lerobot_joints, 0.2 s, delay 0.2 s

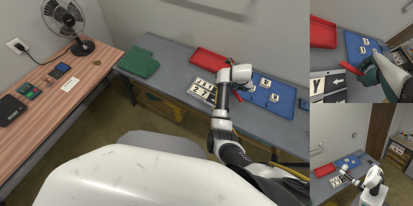R joints 25 9 84 -23 -86 57, 527 -384 98, 1 -1 -100, 47 -88 1, 9, tips 15 35 124, 24 59 125, 7 60 125, -10 42 56, -22 42 51. Torso joints 361. Base. Head 10 62. Camera 68 7 683, 44 8 -90, 17 -98 -1
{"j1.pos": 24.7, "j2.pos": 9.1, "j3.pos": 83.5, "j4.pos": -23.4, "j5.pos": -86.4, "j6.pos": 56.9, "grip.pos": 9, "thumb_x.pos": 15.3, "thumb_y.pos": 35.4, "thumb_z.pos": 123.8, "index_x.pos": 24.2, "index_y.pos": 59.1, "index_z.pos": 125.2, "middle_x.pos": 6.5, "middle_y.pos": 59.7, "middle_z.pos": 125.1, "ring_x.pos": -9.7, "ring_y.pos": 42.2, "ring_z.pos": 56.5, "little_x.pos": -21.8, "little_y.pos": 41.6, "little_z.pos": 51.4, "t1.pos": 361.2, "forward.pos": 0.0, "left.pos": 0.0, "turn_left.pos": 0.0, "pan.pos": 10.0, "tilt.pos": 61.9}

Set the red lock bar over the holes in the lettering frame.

{"j1.pos": 29.0, "j2.pos": -4.3, "j3.pos": 76.5, "j4.pos": -40.7, "j5.pos": -94.0, "j6.pos": 73.1, "grip.pos": 0, "thumb_x.pos": 17.2, "thumb_y.pos": 52.2, "thumb_z.pos": 117.8, "index_x.pos": 21.7, "index_y.pos": 49.4, "index_z.pos": 121.4, "middle_x.pos": 5.4, "middle_y.pos": 51.0, "middle_z.pos": 120.9, "ring_x.pos": -9.8, "ring_y.pos": 42.0, "ring_z.pos": 56.5, "little_x.pos": -21.1, "little_y.pos": 40.7, "little_z.pos": 52.2, "t1.pos": 361.2, "forward.pos": 0.0, "left.pos": 0.1, "turn_left.pos": 0.0, "pan.pos": 10.0, "tilt.pos": 61.9}
